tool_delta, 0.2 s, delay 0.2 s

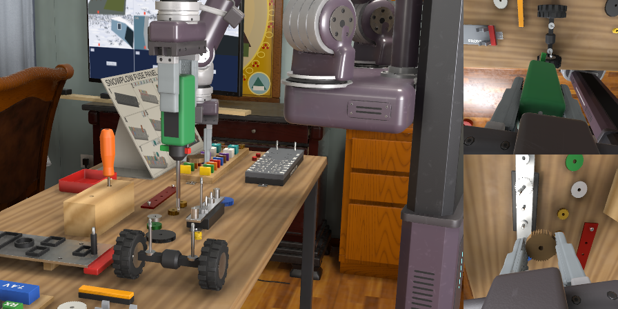R -73 322 1413, -1 100 -1, -100 -1 1, 39. L -80 147 1014, 0 100 0, 42 0 91, 46. Base. Camera 461, 0 22 98, 100 -2 0

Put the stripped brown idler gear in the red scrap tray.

R423566511500499500490 L502500499500500500490 B500500500
